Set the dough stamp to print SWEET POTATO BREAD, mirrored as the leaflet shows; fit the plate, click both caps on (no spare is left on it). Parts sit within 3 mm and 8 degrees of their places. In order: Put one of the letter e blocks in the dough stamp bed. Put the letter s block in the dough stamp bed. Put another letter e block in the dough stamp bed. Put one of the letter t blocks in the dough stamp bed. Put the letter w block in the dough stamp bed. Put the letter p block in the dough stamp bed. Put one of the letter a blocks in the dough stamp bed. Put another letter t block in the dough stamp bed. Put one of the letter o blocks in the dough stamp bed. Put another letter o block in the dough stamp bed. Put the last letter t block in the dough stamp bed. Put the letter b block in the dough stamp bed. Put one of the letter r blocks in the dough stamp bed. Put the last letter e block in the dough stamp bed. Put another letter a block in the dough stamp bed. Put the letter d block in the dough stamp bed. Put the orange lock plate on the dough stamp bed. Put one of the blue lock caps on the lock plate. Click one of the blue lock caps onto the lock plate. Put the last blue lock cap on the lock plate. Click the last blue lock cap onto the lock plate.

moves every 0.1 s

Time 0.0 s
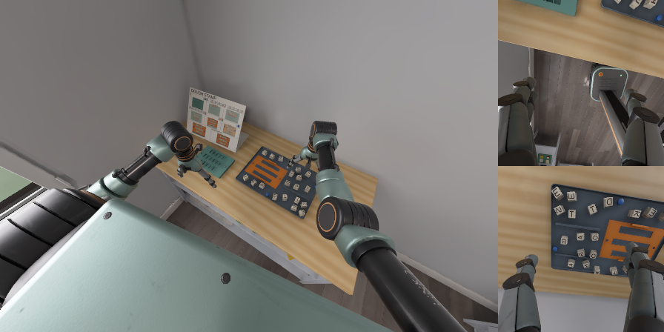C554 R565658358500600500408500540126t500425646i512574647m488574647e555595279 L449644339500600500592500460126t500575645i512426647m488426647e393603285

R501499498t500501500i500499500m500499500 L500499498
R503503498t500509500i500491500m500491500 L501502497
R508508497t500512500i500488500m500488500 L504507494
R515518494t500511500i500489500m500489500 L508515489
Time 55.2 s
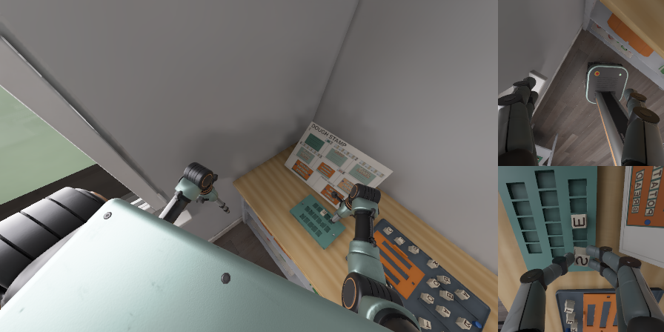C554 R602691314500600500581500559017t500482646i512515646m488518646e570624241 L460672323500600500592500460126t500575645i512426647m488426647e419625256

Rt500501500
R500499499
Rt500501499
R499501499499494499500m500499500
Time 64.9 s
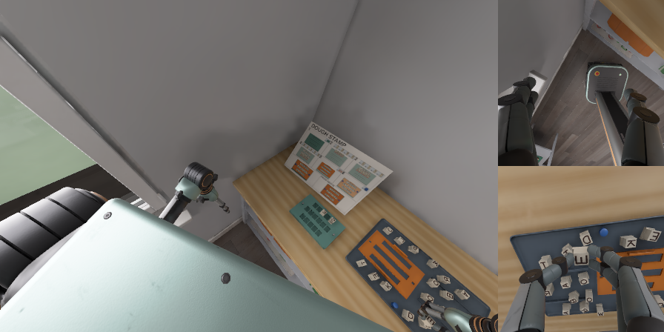C554 R650686227500600500452500588018t500483645i512517647m488518646e620577173 L460672323500600500592500460126t500575645i512426647m488426647e419625256

R470499548500519500500
R471498549500520500500t500507498m500495499
R471499549500521500500
R471499548500521500500
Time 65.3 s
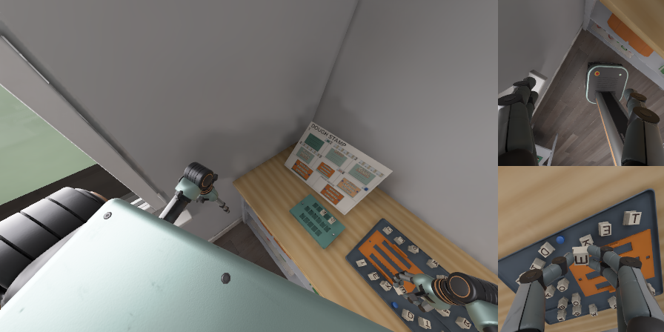C554 R638686248499600500480500598018t500483645i512517647m488518646e609599178 L460672323500600500592500460126t500575645i512426647m488426647e419625257

R471499546500521500500i500494498
R471499546500521499500t500506498i500495498m500496499
R470499548500522499500t500505498
R471499547500522500500
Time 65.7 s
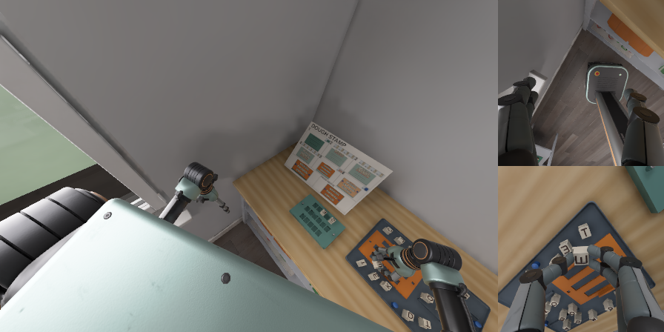C554 R626686269500600500512500599018t500482645i512517646m488518647e596617194 L460672323500600500592500460126t500575645i512426647m488426647e419625256

R471499546501521500500
R471499547501521500500
R472499546500521500500
R472499546500521500500t500507498
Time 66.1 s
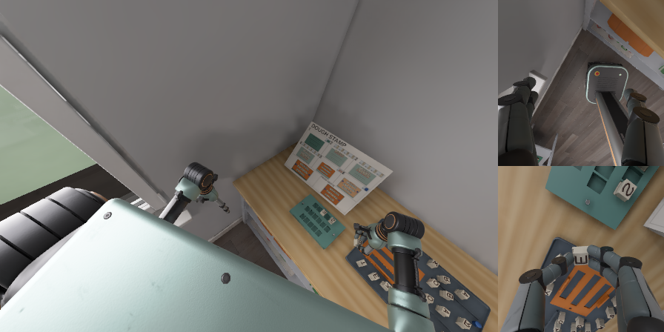C554 R615686289499600500542500591018t500482645i512517646m488518647e583626214 L460672323500600500592500460126t500575645i512426647m488426647e419625256

R471499547500520499500
R471499547500519499500
R471499546500518500500t500506498
R472499546501517500500
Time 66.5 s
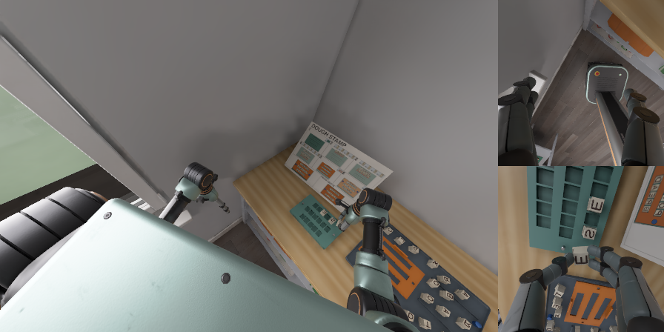C554 R603686309500600500566500576018t500482645i512517646m488518647e571626234 L460672323500600500592500460126t500575645i512426647m488426647e419625256

R474500543501515500500
R476502539501513500500t500505498
R479504534500510500500
R484507525500508500500i500495499
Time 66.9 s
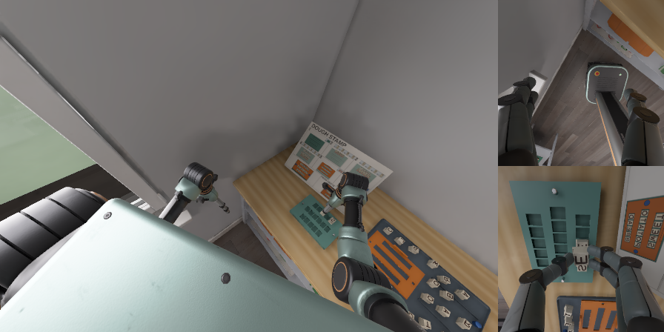C554 R593688325500600500578500563018t500482645i512517646m488518647e565621250 L460672323500600500592500460126t500575645i512426647m488426647e419625256

R489509517501506500500t500506498
R494509509m500495498
R497507504501502500500
hold
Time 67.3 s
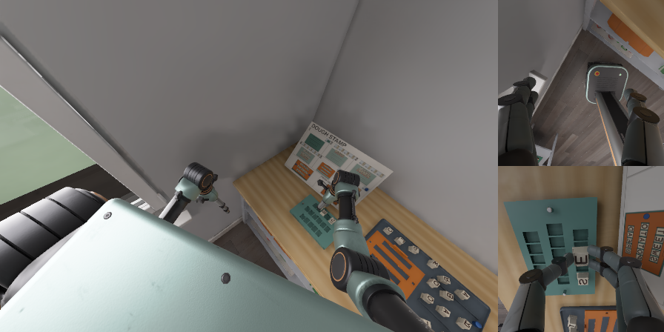C554 R591692329500600500581500559018t500482645i512517647m488517646e565618255 L460672323500600500592500460126t500575645i512426647m488426647e419625256

Rm500496499
hold
hold
hold
hold
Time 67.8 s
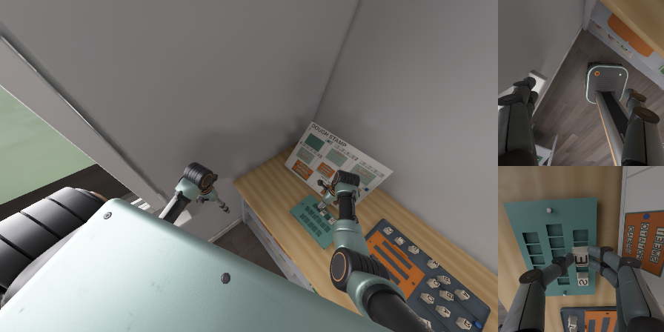C554 R591692329500600501581500559018t500482645i512517647m488518646e565618255 L460672323500600500592500460126t500575645i512426647m488426647e419625256

R502500498
Rt500505498
hold
hold
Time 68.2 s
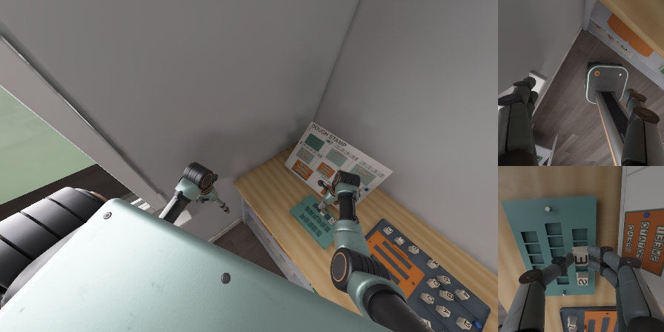C554 R591692329500600501581500559018t500482645i512517647m488518646e565618255 L460672323500600500592500460126t500575645i512426647m488426647e419625256

R500504499
R499509498501501499500t500506498i500495498
R499512498m500495498
R499513498501501499500
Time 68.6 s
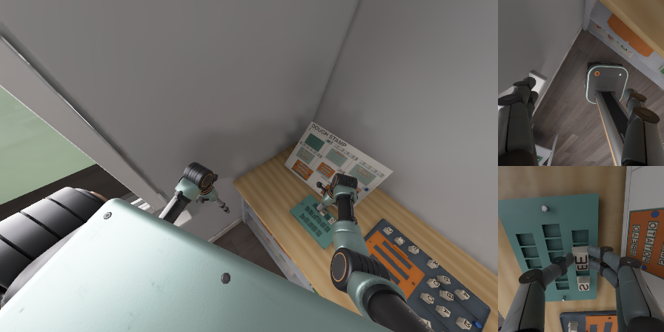C554 R591696329501600501581498558018t500482645i512517647m488517646e565618255 L460672323500600500592500460126t500575645i512426647m488426647e419625256

R501511499t500507498
R501508499501500500500i500494498
R500505499t500508497m500495498
R500504499
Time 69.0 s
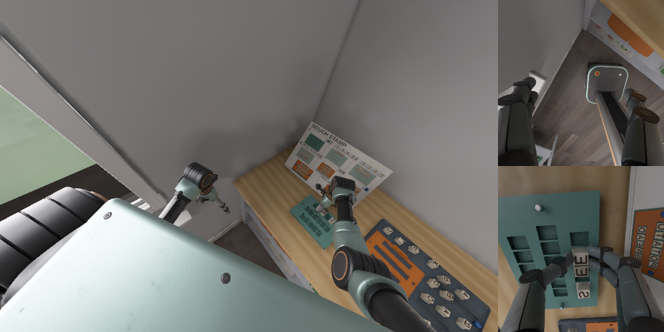C554 R591700329501600502582498558018t500482645i512517646m488517646e566617255 L460672323500600500592500460126t500575645i512426647m488426647e419625256

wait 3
Rt500504499i500496499m500497499
Rt500499500i500499500m500499500
Rt500498500i500502500m500502500
Rt500497500i500503500m500503500
Rt500497500i500504500m500504500
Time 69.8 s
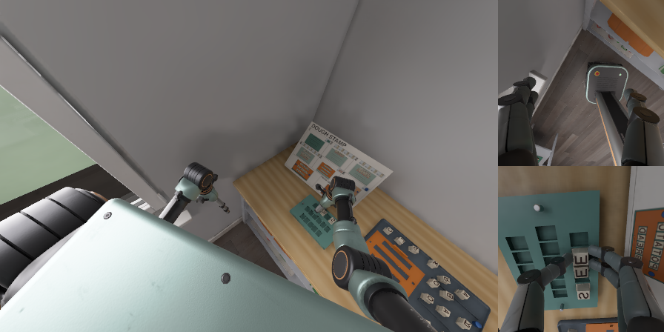C554 R591700329501600502582498558022t500480645i512519647m488519646e566617256 L460672323500600500592500460126t500575645i512426647m488426647e419625256

hold
Rt500498500i500503500
Rt500498500
R499494499
R499487499
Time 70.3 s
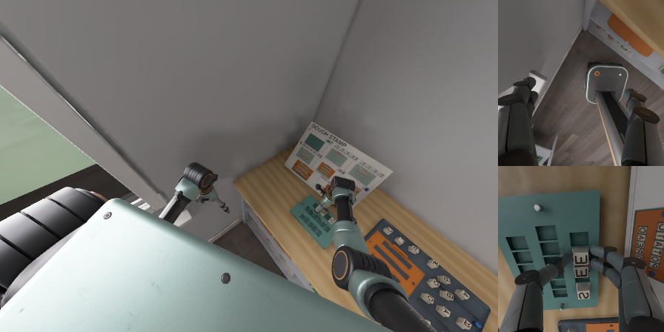C554 R591700329501600502582498558028t500477645i512522647m488522646e566617255 L460672323500600500592500460126t500575645i512426647m488426647e419625256

R503477494500499500500
R510468485500498500500
R518469472500496500500
R525480460500495500500
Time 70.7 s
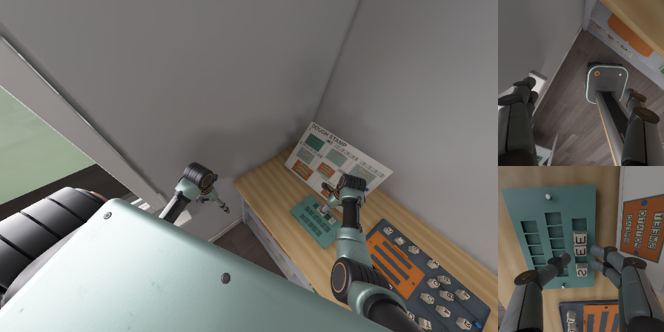C554 R594690325501600503580497559029t500476646i512522647m488522646e565622247 L460672323500600500592500460126t500575645i512426647m488426647e419625256

R529492453499494500500
R532497450499493500500
R532499451499493501500
R532500451499493501500
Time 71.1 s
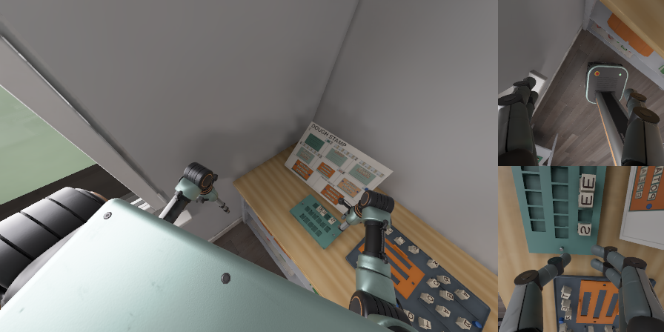C554 R607686303501600502574498567029t500476646i512522647m488522646e573627230 L460672323500600500592500460126t500575645i512426647m488426647e419625256

R530499452499493500500
R530499452500492500500
R531499451500492500500
R530499452499492500500
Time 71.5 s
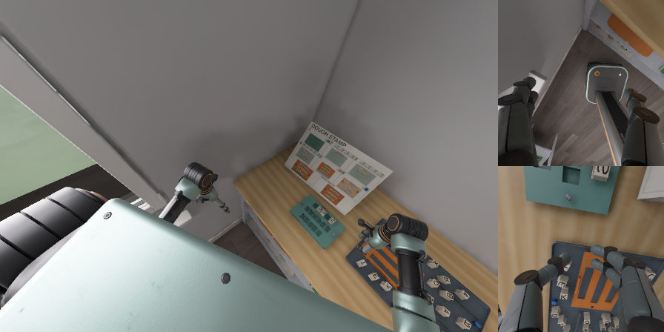C554 R620686283501600502566498575029t500476646i512522647m488522646e586624210 L460672323500600500592500460126t500575645i512426647m488426647e419625256

R530500452499492500500
R531500452500492500500
R531499452500492500500
R531499451500492500500
